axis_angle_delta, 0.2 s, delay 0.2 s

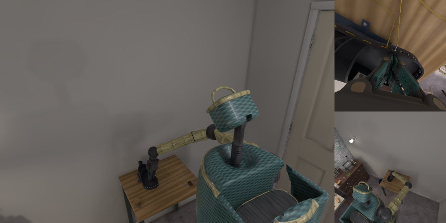R 758 169 97, -5 19 -98, -97 -26 0, 1. Camera -470 522 1313, 82 -35 -45, -42 -91 -5

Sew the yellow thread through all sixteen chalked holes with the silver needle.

position: -0.4 1.7 0.2; rotation: 0.96 0.27 0.01 7.2; gripper: 0.0
